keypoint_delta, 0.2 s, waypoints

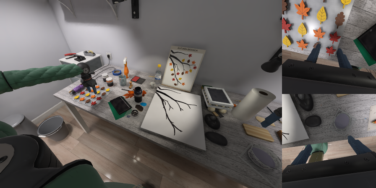R 561 355 201, 0 100 0, 93 0 -36, 110. L -409 529 641, 0 100 0, 93 0 -38, 50. Base. Head 21 41. Camera 1396, 0 66 75, 100 0 0

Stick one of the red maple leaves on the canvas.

R500500500 L517529498499500500500500501 B500500500
